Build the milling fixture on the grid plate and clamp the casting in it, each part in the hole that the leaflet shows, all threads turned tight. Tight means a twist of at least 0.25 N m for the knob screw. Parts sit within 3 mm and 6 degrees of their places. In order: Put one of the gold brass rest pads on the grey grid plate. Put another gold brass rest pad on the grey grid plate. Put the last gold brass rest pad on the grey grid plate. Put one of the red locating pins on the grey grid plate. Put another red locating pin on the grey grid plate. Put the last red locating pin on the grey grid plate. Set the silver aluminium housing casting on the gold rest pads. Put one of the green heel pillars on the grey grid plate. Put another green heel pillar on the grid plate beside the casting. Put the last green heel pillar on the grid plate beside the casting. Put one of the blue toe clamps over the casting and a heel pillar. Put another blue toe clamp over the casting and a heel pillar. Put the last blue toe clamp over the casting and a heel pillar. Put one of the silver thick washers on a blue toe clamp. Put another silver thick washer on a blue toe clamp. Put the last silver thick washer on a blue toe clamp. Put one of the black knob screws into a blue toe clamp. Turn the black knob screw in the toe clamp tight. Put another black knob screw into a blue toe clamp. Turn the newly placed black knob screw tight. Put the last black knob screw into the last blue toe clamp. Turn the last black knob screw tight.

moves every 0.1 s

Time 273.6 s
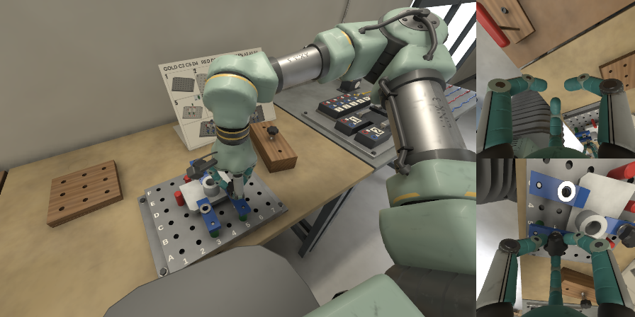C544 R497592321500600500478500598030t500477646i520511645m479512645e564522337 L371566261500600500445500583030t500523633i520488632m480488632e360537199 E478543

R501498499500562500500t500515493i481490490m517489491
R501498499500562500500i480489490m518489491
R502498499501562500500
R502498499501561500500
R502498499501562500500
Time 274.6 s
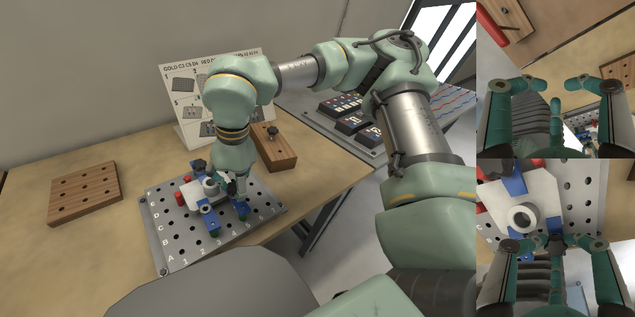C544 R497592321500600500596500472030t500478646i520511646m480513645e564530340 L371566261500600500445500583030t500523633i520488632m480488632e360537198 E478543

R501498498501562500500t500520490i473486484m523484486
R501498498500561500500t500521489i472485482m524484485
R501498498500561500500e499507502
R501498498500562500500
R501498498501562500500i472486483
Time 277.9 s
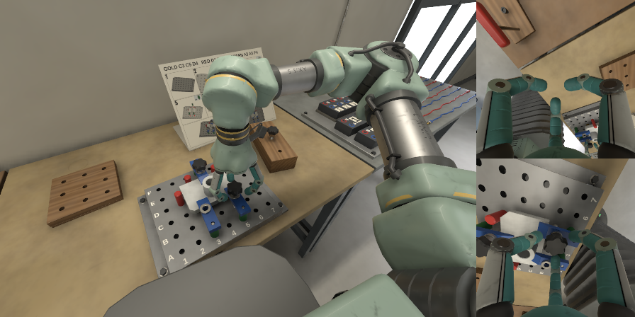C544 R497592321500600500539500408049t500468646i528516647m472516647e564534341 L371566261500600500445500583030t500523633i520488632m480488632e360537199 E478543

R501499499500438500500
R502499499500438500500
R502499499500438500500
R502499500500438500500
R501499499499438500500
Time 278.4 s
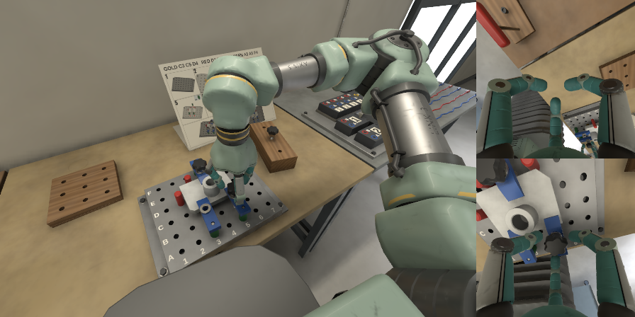C544 R497592321500600500598500482049t500468646i528516647m472516647e564529340 L371566261500600500445500583030t500523633i520488632m480488632e360537199 E478543

R501499499499438500500
R501498500499438500500
R501499500500438500500
R501499500500438500500
R501499499500439500500i499499500m501500500
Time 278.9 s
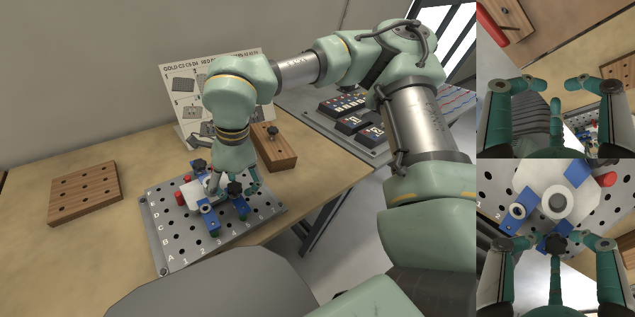C544 R497592321500600500568499573049t500468646i528516647m472516647e564526338 L371566261500600500445500583030t500523633i520488632m480488632e360537199 E478543

R502499499499439500500t500504499i494497498m506497498
R502499499499438500500t500502500i498499500m502499500
R502499500499438500500t500504499i495497498m505497498
R501499500500439500500t500499501i502501501m499501501
R501499499500445500500
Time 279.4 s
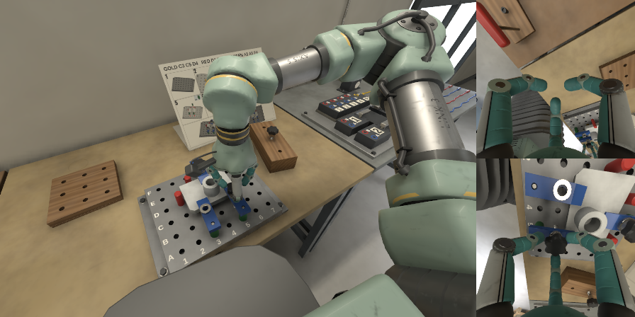C544 R497592321500600500477500597040t500471646i524514646m476514646e564523337 L371566261500600500445500583030t500523633i520488632m480488632e360537199 E478543

R501499499500454500500t500502501i498499501m502499501e499493497
R501499499500472500500t500505500i496498500m504498500
Rt500506500
R501498499500499500500t500505500i496497500m504498500
R501499499500505500500t500502499i497498499m503498499
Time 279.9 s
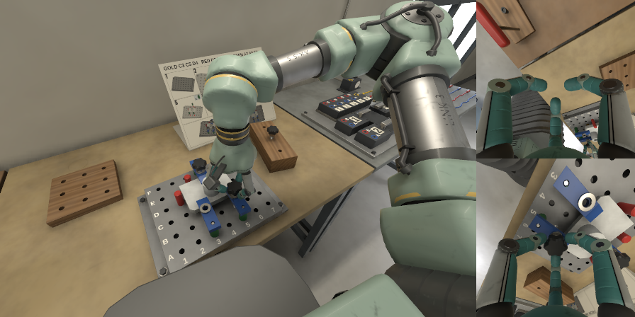C544 R497592321500600501439500579035t500475647i522513647m478513647e564520336 L371566261500600500445500583030t500523633i520488632m480488632e360537199 E478543

R501499499500517501500t500509496i488493495m513493495
R501499499500531501500t500515492i481489489m520488489
R501499500500546501500t500515493i481490490
R501498499500555500500t500514494
R501498499500560500500i481491490m519487489
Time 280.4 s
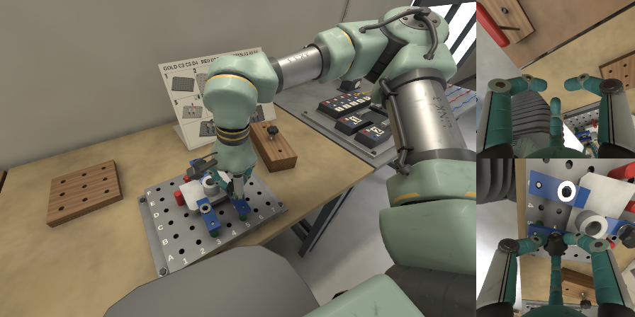C544 R497592321500600500487500599031t500477646i520511646m480513646e564522337 L371566261500600500445500583030t500523633i520488632m480488632e360537199 E478543

R501498499500562500500t500514494i480491490
R501498499500562500500
R502498499501562500500t500517493i478489488m522485487
R502498499501562500500t500519491i475488485m524483484
R502498499501562500500t500518492i476489487m523484486
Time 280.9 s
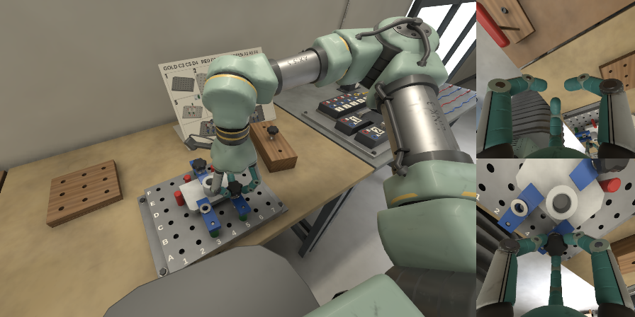C544 R497592321500600500576500565030t500477646i520511646m480513646e564526338 L371566261500600500445500583030t500523633i520488632m480488632e360537198 E478543

R501498499500562500500t500515493i479491489m520486488
R501498498501562500500t500517492i477489487m522484487
R501498498501562500500t500519491i474488485m524483484e498504502
R501498498501561500500t500520490i473487484m525482483
R501498498500561501500
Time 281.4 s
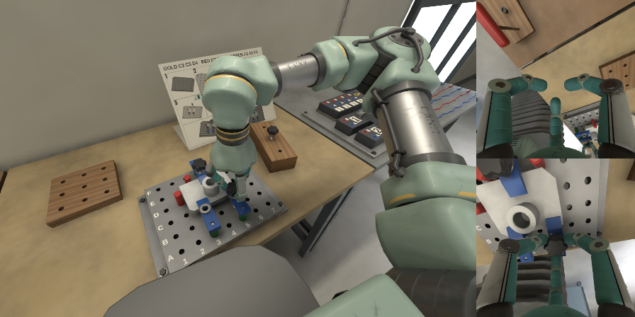C544 R497592321501600500596500472030t500477646i520511646m480512646e564529339 L371566261500600500445500583030t500523633i520488632m480488632e360537198 E478543

R501498498500562501500m525482484
R501498498500562500500i473488484
R501498498500562500500
R500498498500561500500
R500498498500561500500
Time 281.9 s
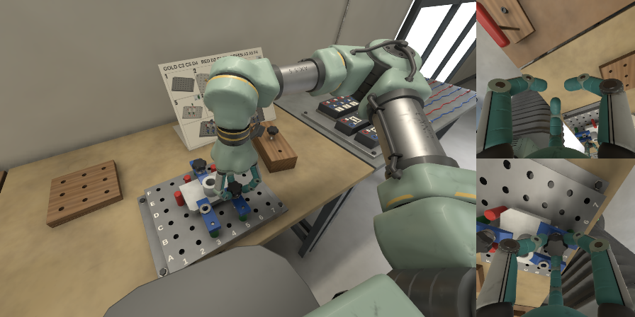C544 R497592321500600500529500404030t500477646i520511646m480512646e564534341 L371566261500600500445500583030t500523633i520488632m480488632e360537198 E478543

R500498498500562500500
R500498498501562500500
R500498498501562500500
R500498499500561500500
R500498499500561500500
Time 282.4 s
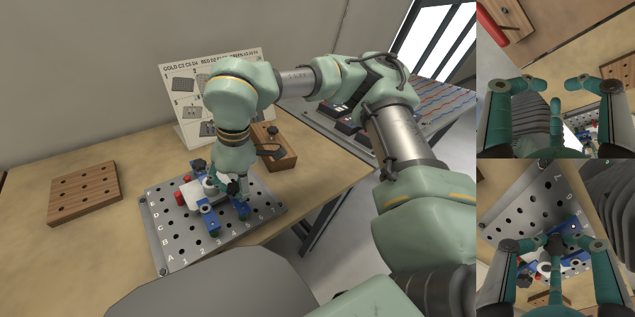C544 R497592321500600500436500423030t500477646i520511645m480512646e563539342 L371566261500600500445500583030t500523633i520488632m480488632e360537198 E478543

R500498499500561500500
R500498499500555500500t500518492i476490487m522484486
R500498499500546500500t500519491i474489486m524483485
R500498499500529500500t500520490i473489484m525482483
hold
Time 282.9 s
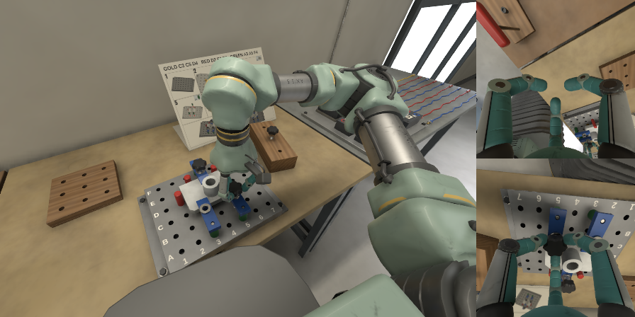C544 R497592321500600500400500493030t500477646i519511645m479511646e562544343 L371566261500600500445500583030t500523633i520488632m480488632e360537199 E478543

Ri474489485
hold
hold
Rt500511496i486494494m514491494
R501498499500496501500t500501500i499500500m501500500
R501498500500484501500t500499500i501501500m499501500
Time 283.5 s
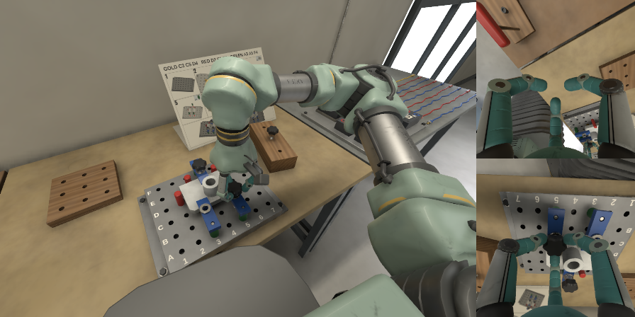C544 R497592321500600500400500492033t500475646i520512646m477511647e562544343 L371566261500600500445500583030t500523633i520488632m480488632e360537199 E478543

R501498500500469500500t500498500i502501500m498501500
R501499500500454500500t500497499i503501499m498502499
R501499499500444500500t500494500i506503500m495504500
R501499499500440500500t500494500i507503500
R502499499500439500500
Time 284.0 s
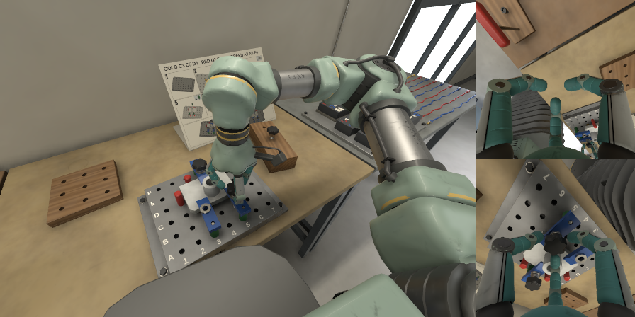C544 R497592321500600500436500424046t500468646i527516646m473515646e563540342 L371566261500600500445500583030t500523633i520488632m480488632e360537199 E478543

R501499499500438500500t500498500
R502499499500438500500
R501499499500438500500m500501500
R501499499500438500500
R501499500499438500500
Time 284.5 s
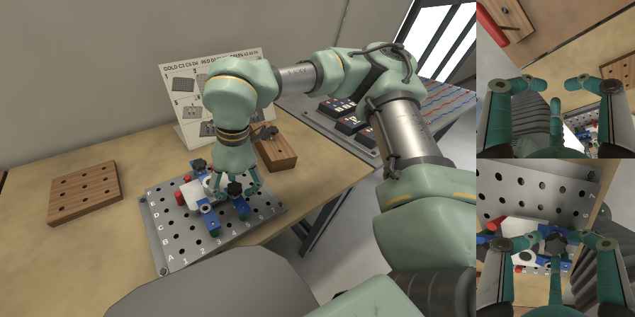C544 R497592321500600500529500404049t500467646i529516646m472516646e564535341 L371566261500600500445500583030t500523633i520488632m480488632e360537199 E478543

R502499500499438500500
R502499500500438500500
R502499499500438500500
R501498499500438500500
R501499499500439500500
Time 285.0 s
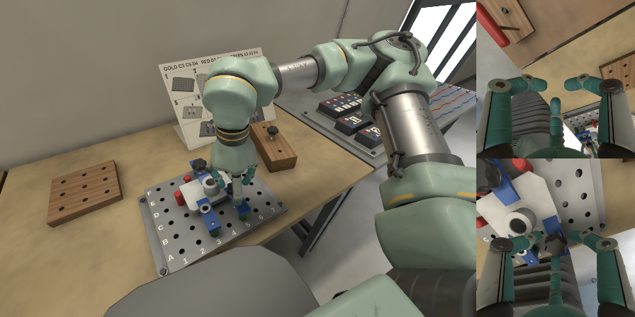C544 R497592321500600500596500473049t500467646i529516646m472516646e564530340 L371566261500600500445500583030t500523633i520488632m480488632e360537199 E478543

R501499499500439500500
R501499499499438500500
R501499500499438500500
R501499500499438500500e500490497
R502499500500438500500
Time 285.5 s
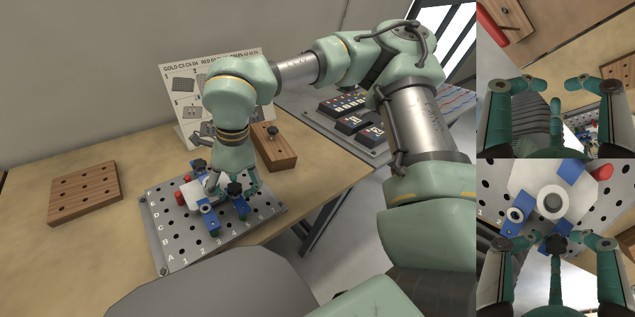C544 R497592321501600500575500566049t500467646i529516646m472516646e564526339 L371566261500600500445500583030t500523633i520488632m480488632e360537199 E478543

R502498499500438501500t500502500i498499500m501499500
R502499499500438500500t500504499i495497499m506497499
R501499500500439500500t500502500i498499500m501499500
R501499500500438500500t500505499i493496498m507496498
R501499499499439500500t500500501i501501501m498501501
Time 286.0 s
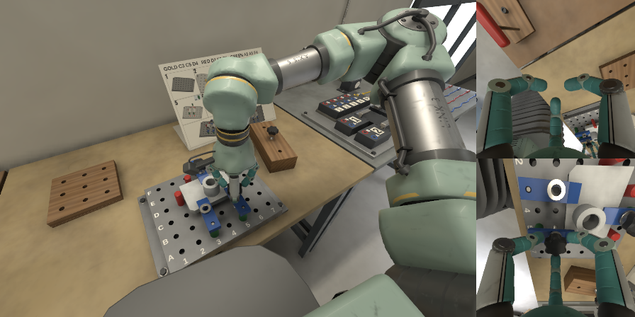C544 R497592321500600501486500599039t500471646i524514645m476514646e564523337 L371566261500600500445500583030t500523633i520488632m480488632e360537199 E478543

R501499499499445500500
R501499499500454500500t500502501i499500501m498501501
R501499500500472500500t500505500i497498500
Rt500505500
R501499499500499500500t500505500i496498500
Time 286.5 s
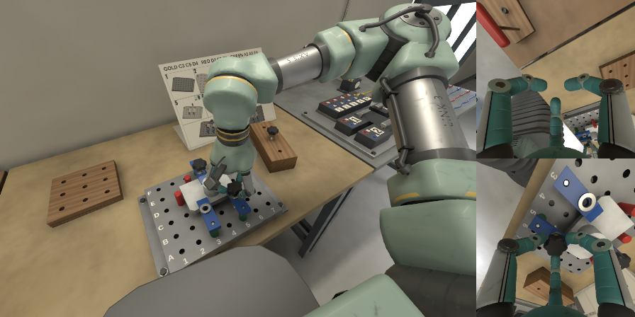C544 R497592321500600500439500579038t500475647i522513646m474515647e564521337 L371566261500600500445500583030t500523633i520488632m480488632e360537199 E478543

R501499499500502500500t500501500i497498500
R501499499500502500500i497498501
Rt500505498i496497498m506497498
Rt500513495i488493494m514492494
Rt500514494i485492492m516491493
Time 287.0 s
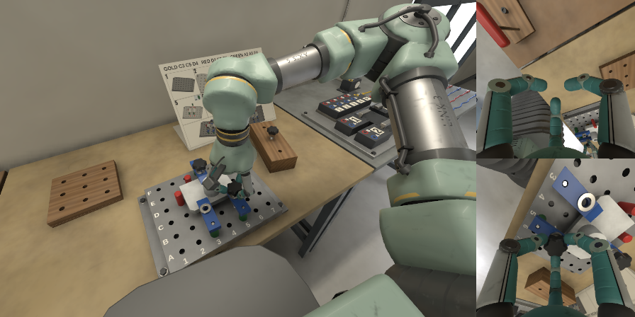C544 R497592321500600500440500580031t500477646i520512646m478513645e564521337 L371566261500600500445500583030t500523633i520488632m480488632e360537199 E478543

Rt500514494i485491492m514492494
R501498500500503500500t500518492i480488489m519489491
R501498500500515500500t500519492i479487488m520488490
R501498500500531501500
R501498500501546501500m519488490
R501498500501556500500t500518491i478487487
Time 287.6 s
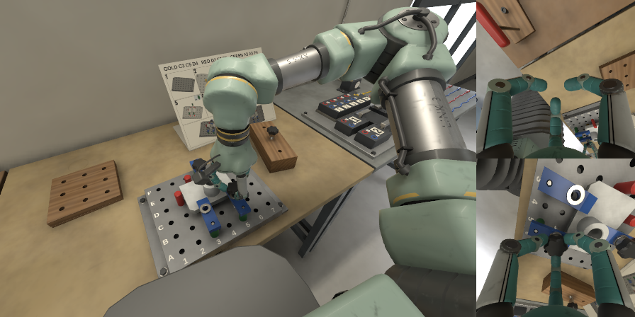C544 R497592321500600500470500595030t500478646i520511646m479513645e564523337 L371566261500600500445500583030t500523633i520488632m480488632e360537199 E478543

R501498500501560500500
R502499500500562500500t500521490i475486485m521486488e500504501
R502498500501562500500t500519491i476487486m520486489
R502498499501563500500t500518491i478487487m518487490
R502498499501562500500t500521490i475486485m521485488
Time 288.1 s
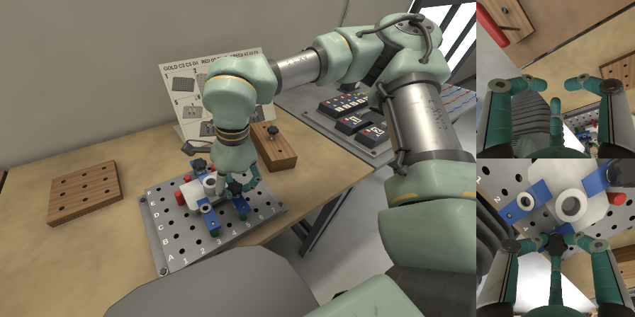C544 R497592321500600500563500578030t500478646i520511646m479513645e564524338 L371566261500600500445500583030t500523633i520488632m480488632e360537199 E478543

R502498499500562501500t500519491i476486486m520486489
R502498499500562500500t500520490i475486485m521485488
R502498498500563500500t500523488i472484482m524483485
R502498498501562500500t500525486i469483479m526482483
R502498498501562500500
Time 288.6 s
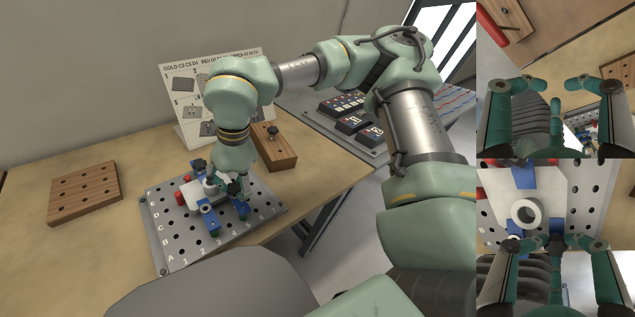C544 R497592321500600500599500489030t500478646i520511646m479513645e565529339 L372566261500600500445500583030t500523633i520488632m480488632e360537198 E478543

R501498498500562500500
R501498498500562500500
R501498497500562500500
R501498497500562500500
R501498497500562500500
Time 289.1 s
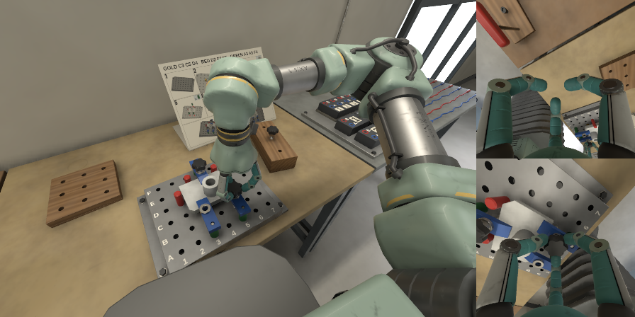C544 R497592321500600500554500416030t500478646i520511646m480513645e564533340 L371566261500600500445500583030t500523633i520488632m480488632e360537198 E478543

R500498498500562500500
R500498498500562500500
R500498498500560500500
R500498498500549500500
R499498498500537500500e497502501
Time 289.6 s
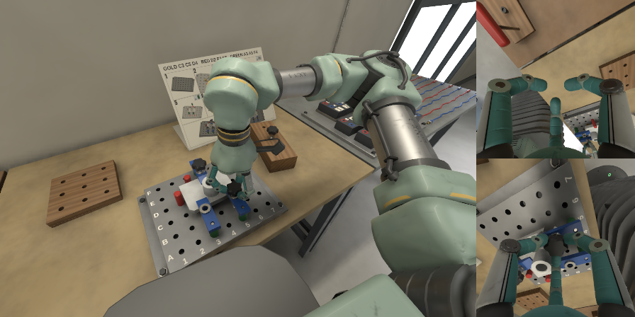C544 R497593321500600500454500411030t500478646i520511646m480513645e564538342 L371566261500600500445500583030t500523633i520488632m480488632e360537198 E478543

R500498498500528500500m525481483
R500498498500525500500
R500498498500524500500
R500498498500524500500
R500498498500524500500i468486479m523480484
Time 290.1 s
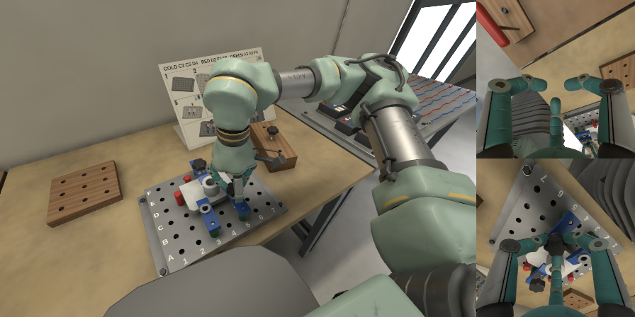C544 R497593321500600500422500438030t500478646i521509646m481513645e563539342 L371566261500600500445500583030t500523633i520488632m480488632e360537198 E478543

R500498498500523500500
R500498498500518500500t501525486i466487478m521478484
R500498498500513501500
R500498498500510500500
R501498498500509500500t501526486i465489478m520477484
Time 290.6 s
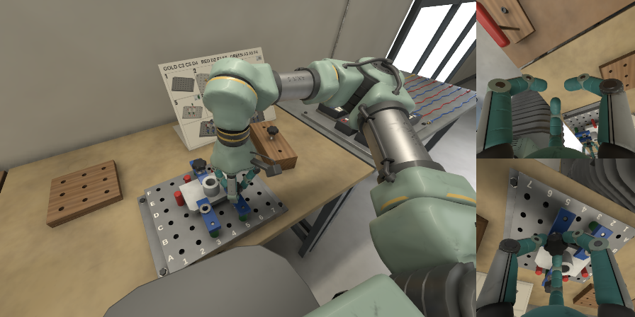C544 R497593321500600500409500459030t500477646i522508646m482514645e563541342 L371566261500600500445500583030t500523633i520488632m480488632e360537198 E478543

R500498498500508500500
R500498498500508501500t501526486i465490478m519476484
R501499499500499500500
Rt501526486i464491478m518475484
Rt501526486
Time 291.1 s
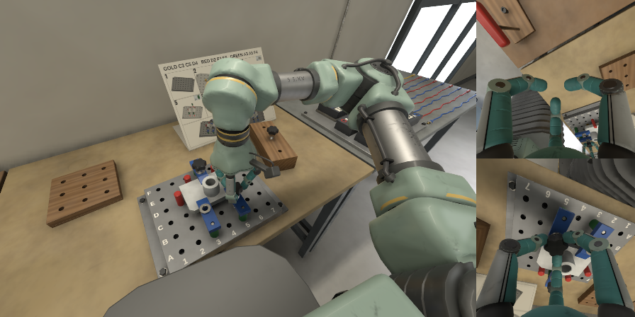C544 R497593321500600500407500464030t500478646i522508646m482514645e563541342 L371566261500600500445500583030t500523633i520488632m480488632e360537198 E478543

Rt501526487m519475484
Rt501526486
Rt501519492i474491486m515482490
R501498499t500506498i492498497m504494498
Rt500499500i501500500m499500500
R501497499t500498500i501501500m498501500
Rt500497500i502502500m497501500
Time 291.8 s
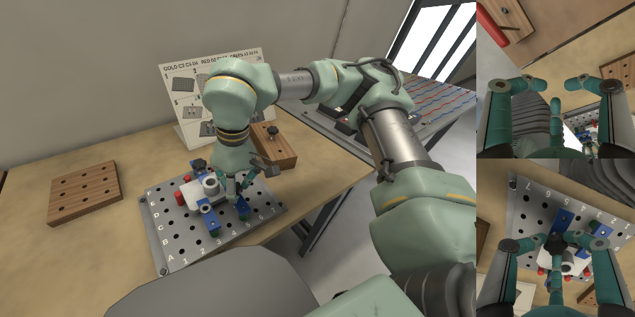C544 R497592321500600500407501463034t500475647i524509646m480514645e563541342 L371566261500600500445500583030t500523633i520488632m480488632e360537199 E478543

Rt500496500i503503500m496501500
Rt500495499i503505500m495502500
Rt500496500m496501501
hold
Ri500502500
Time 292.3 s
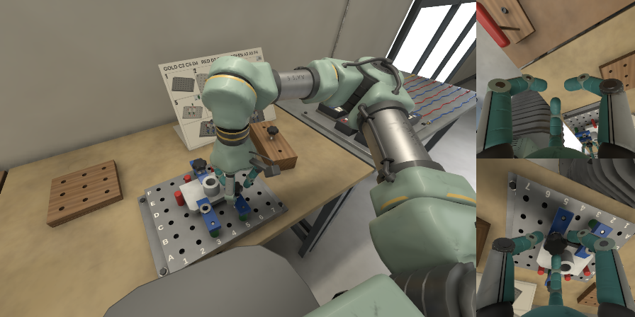C544 R497592321500600500407500464045t500469647i527514646m474516646e563541343 L371566261500600500445500583030t500523633i520488632m480488632e360537199 E478543

R501497500
R502491500m499500500
R503482502500498500500
R508474512500491500500
R514470525500482500500
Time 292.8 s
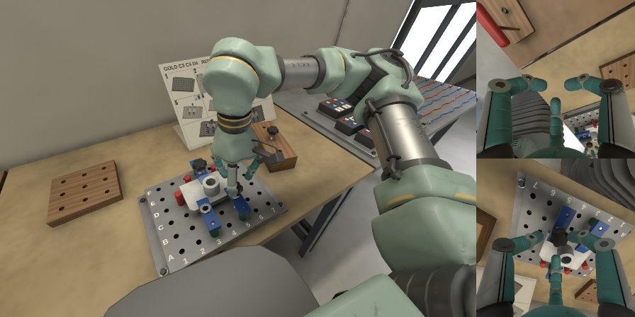C544 R498585324501600500409501458046t500469647i526515646m473516646e564537342 L371566261500600500445500583030t500523633i520488632m480488632e360537199 E478543

R520475538500470500500
R524484545500460500500
R526492549500455500500
R526497550500453500500
R526501551500453500500
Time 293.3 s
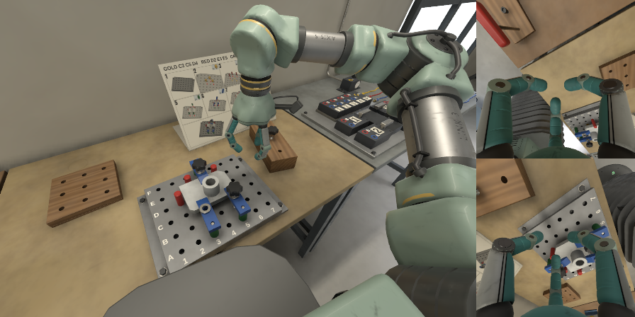C544 R509580346500600500453500412046t500469647i526515646m473516646e577530336 L371566261500600500445500583030t500523633i520488632m480488632e360537199 E478543

R526504550500453500500
R526505550500453500500
R526505550500453500500
R526505550500453500500
R525505550501453501500
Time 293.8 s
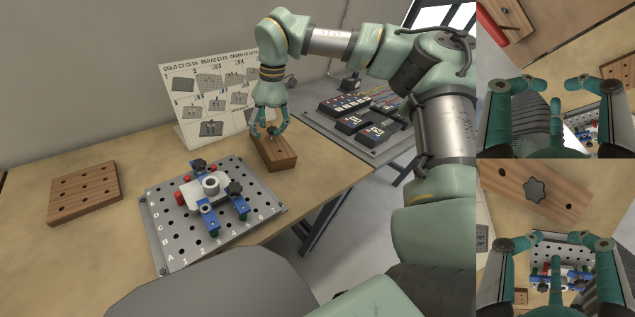C544 R520583370500600499526499403046t500469647i526515646m473516646e581529335 L371566261500600500445500583030t500523633i520488632m480488632e360537199 E478543

R525506548501453501500
R523508544501457500500
R518510533501469500500
R511509521501482500500
R505506509500492500500
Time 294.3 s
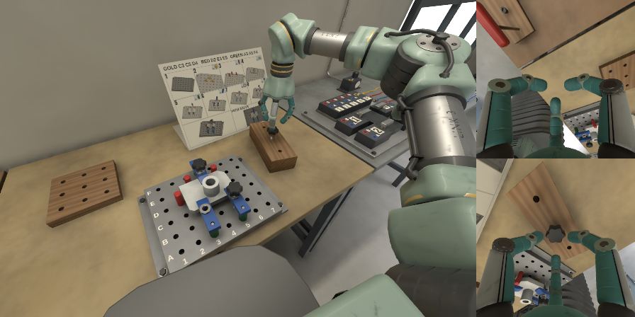C544 R528587386500600499570500429046t500469647i526515646m473516646e578530336 L371566261500600500445500583030t500523633i520488632m480488632e360537198 E478543

hold
hold
hold
hold
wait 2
R501507499
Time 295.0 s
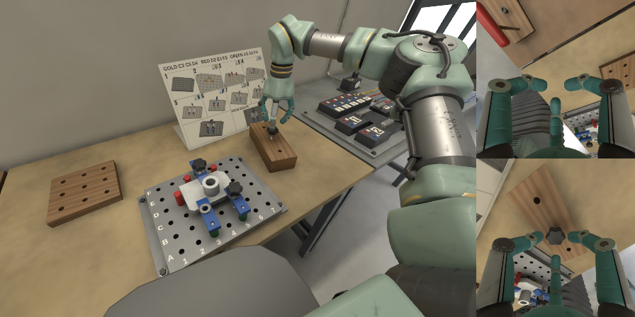C544 R528588387500600499571499429046t500469647i526515646m473516646e577530336 L371566261500600500445500583030t500523633i520488632m480488632e360537198 E478543

R500514498501499500500
R501518498
R500515499t500504500i497498500m503498500
R501510499t500511500i491495500m510494500
R501505499t500503499i496498499m504497499
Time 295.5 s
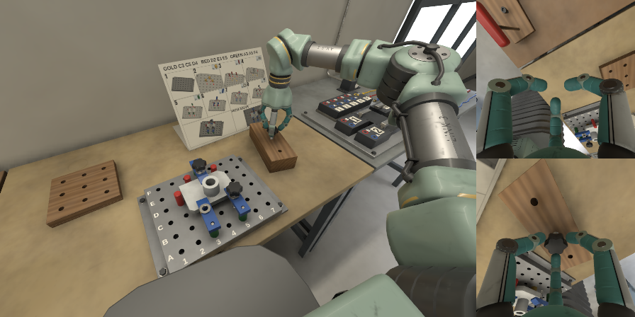C544 R528595386500600500572500430035t500475647i522513646m478513647e578534337 L371566261500600500445500583030t500523633i520488632m480488632e360537198 E478543

R501501499t500502500i499499500m501499500
Rt500503499i497498499m503498499
Rt500509498i491495497m510494497
Rt500514495i485491493m516491493
Rt500514494i484491492m516491492
R501498499
R501493499
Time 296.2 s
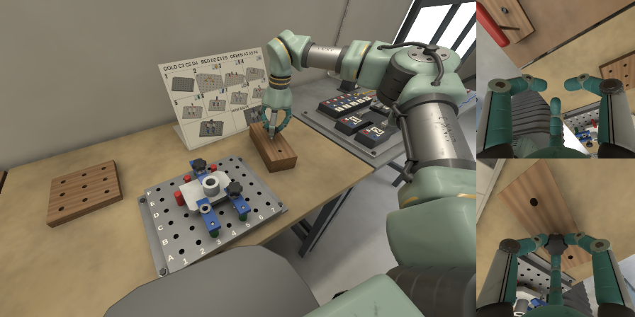C544 R528595386500600500572500430031t500477646i521512646m480512646e579534337 L371566261500600500445500583030t500523633i520488632m480488632e360537198 E478543

R501487499t500512495
R500476499
R500466499
R499458497500499500500
R498456494500496500500
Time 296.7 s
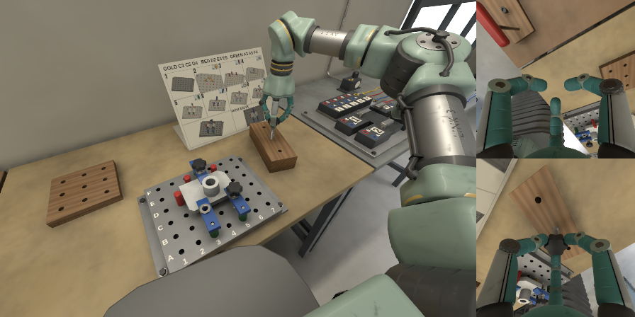C544 R528584386500600500572500430031t500477646i521512646m480512646e577528336 L371566261500600500445500583030t500523633i520488632m480488632e360537198 E478543

R494460489500488500500
R491466483499478500500
R487473477499468500500
R484478473500461500500
R482483469500458500500
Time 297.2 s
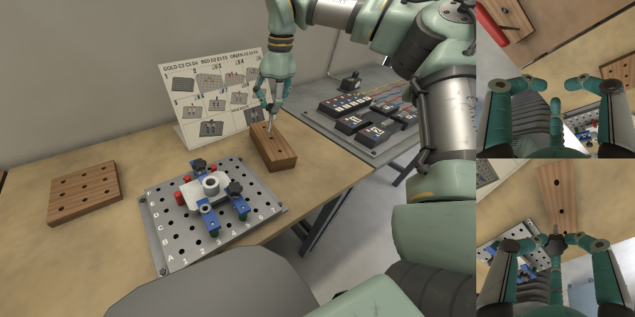C544 R523570378500600500592500462031t500477646i521512646m480512646e576519332 L371566261500600500445500583030t500523633i520488632m480488632e360537198 E478543

R481487468500457500500
R481490468499457500500
R480493468499456500500
R480495468499456500500
R481496467500456500500
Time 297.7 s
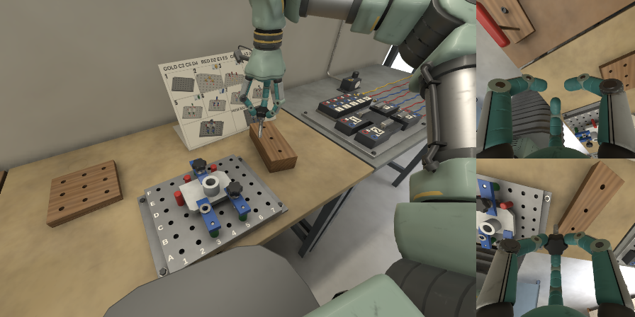C544 R514566364501600500595499531031t500477646i521512646m480512646e575514330 L371566261500600500445500583030t500523633i520488632m480488632e360537199 E478543

R481497467500457501500
R481497467499457501500
R481499467499457500500
R480500468500457500500
R480500467500457500500
